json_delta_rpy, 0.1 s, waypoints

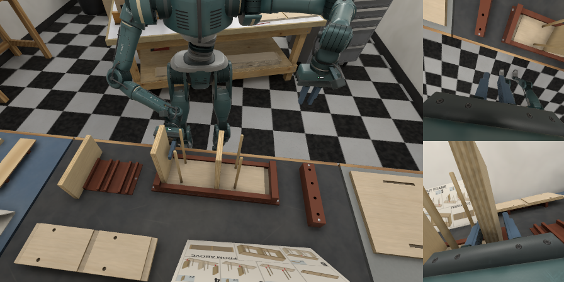R 556 -165 135, 98 -20 1, -20 -98 0, 40. L 500 330 321, 0 0 -100, -14 -99 0, 20. Base. Camera 1006 -34 803, -60 6 -80, 9 100 1

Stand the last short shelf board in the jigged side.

{"right": {"position": {"x": -4.3, "y": 1.2, "z": 0.0}, "rotation": {"roll": 0.0, "pitch": 0.5, "yaw": 0.1}}, "left": {"position": {"x": 0.2, "y": -0.5, "z": 0.3}, "grip": 0.19}, "base": {"forward": 0.2, "left": 0.3, "turn_left": 0.0}}
